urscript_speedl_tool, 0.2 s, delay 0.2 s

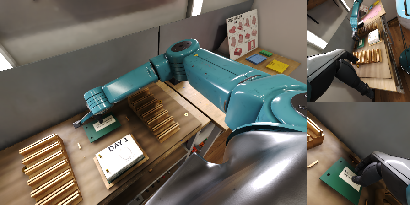R -239 504 364, 0 100 0, -60 0 80, 13, tips 16 33 124, 21 61 125, 4 62 125. L -448 333 -78, 0 100 0, -31 0 -95, 96, tips 15 12 123, 21 -106 124, 4 -106 125. Base. Head -42 48. Camera 1389, 0 74 67, 100 0 0

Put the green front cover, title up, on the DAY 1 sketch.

speedl(in_tool([0.045, 0.005, 0.002, 0.00, 0.00, 0.00]), a=5) # right
rq_move(219) # right
set_thumb([0.000, 0.000, 0.000]) # right
set_index([0.000, 0.000, 0.000]) # right
set_middle([0.000, 0.000, 0.000]) # right
speedl(in_tool([0.000, 0.000, 0.000, 0.00, 0.00, 0.00]), a=5) # left
rq_move(0) # left
set_thumb([0.000, 0.000, 0.000]) # left
set_index([0.000, 0.000, 0.000]) # left
set_middle([0.000, 0.000, 0.000]) # left
set_base([-0.004, -0.032, -0.02])
set_head([0.00, 0.00])
